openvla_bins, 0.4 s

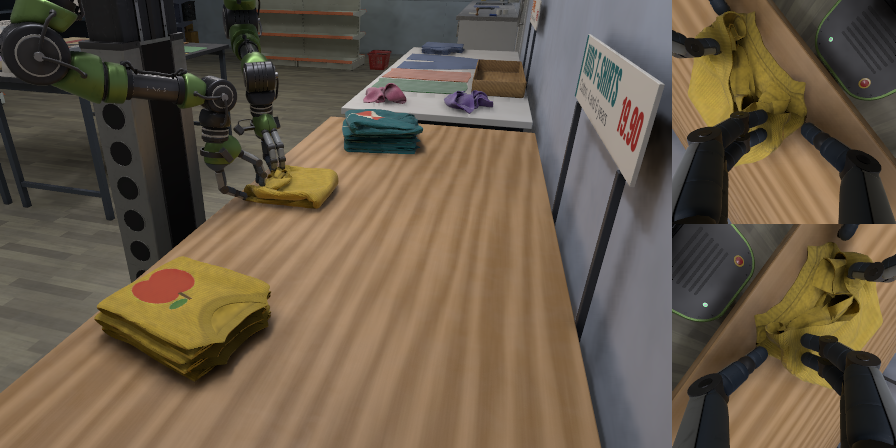R -208 -90 1213, 48 65 59, 72 -67 16, 36, tips 0 -27 145, 12 26 146, -12 26 146. L -163 -154 1340, 26 97 -3, -34 12 93, 36, tips 0 28 145, 12 -26 146, -12 -26 147. Base. Camera 504, 0 -89 -45

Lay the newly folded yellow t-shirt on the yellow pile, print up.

122 130 122 126 123 131 72 128 128 128 128 128 128 128 128 128 127 124 136 134 128 133 74 128 128 128 128 128 128 128 128 128 128 128 128
